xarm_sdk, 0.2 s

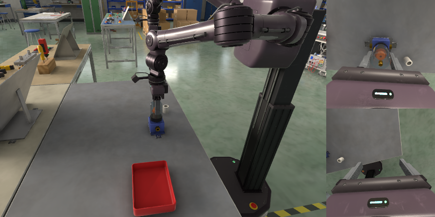R 553 -268 1124, 0 0 -100, 0 -100 0, 110. L 530 189 968, 0 0 -100, 13 -99 0, 50. Camera 523 923 1400, -3 -86 -51, -100 2 2
right.set_servo_cartesian([553.4, -268.5, 1124.2, -179.9, 0.1, 0.0])
right.set_gripper_position(850)
left.set_servo_cartesian([529.9, 189.5, 967.8, -179.8, -0.2, 7.5])
left.set_gripper_position(389)

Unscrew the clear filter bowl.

right.set_servo_cartesian([552.8, -268.4, 1124.7, -179.9, 0.1, -0.1])
left.set_servo_cartesian([529.4, 189.3, 971.0, -179.8, -0.1, 24.0])
left.set_gripper_position(313)
